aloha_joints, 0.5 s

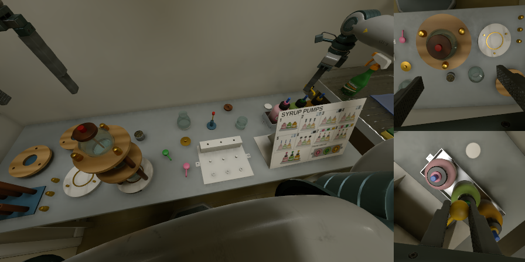R joints 107 77 -108 75 -86 89 -34, 531 -700 1047, 0 1 -100, 52 -86 0, 32. L joints 131 51 -99 118 -57 98 -113, 454 257 1281, 0 0 -100, 0 100 0, 128. Torso joints 771. Base. Head -15 55. Camera 124 -20 1485, 55 -15 -82, -26 -97 0
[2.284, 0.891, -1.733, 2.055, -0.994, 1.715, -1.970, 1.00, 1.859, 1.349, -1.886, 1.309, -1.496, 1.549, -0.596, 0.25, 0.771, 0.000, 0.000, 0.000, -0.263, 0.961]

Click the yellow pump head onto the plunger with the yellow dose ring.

[2.287, 0.890, -1.731, 2.050, -0.990, 1.720, -1.972, 1.00, 1.863, 1.303, -1.953, 0.853, -1.444, 1.540, -0.958, 0.18, 0.768, 0.000, 0.000, 0.000, -0.264, 0.961]
